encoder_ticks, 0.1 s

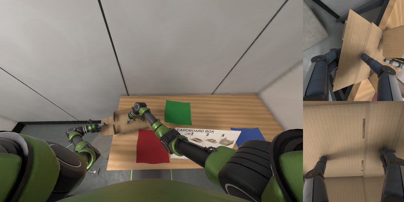R joints -36 24 58 39 -71 100, 483 150 16, 0 -1 -100, 27 -96 1, 126, tips 0 -75 145, 12 74 147, -12 74 147. L joints 56 16 51 67 -108 54, 432 429 4, 37 -48 -80, 32 -74 59, 35, tips 0 27 146, 12 -25 147, -12 -25 146. Torso joints 693. Base. Camera 101 1 907, 56 0 -83, -1 -100 0
1642,2319,2705,2496,1245,3189,126,0,-75,145,12,74,147,-12,74,147,2686,2232,2634,2808,819,2658,35,0,27,146,12,-25,147,-12,-25,146,693,0,0,2048

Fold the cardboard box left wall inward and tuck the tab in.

1641,2322,2676,2500,1260,3177,117,0,-71,147,12,68,149,-12,69,149,2685,2232,2635,2810,820,2661,35,0,27,145,12,-26,147,-12,-25,146,692,0,0,2048
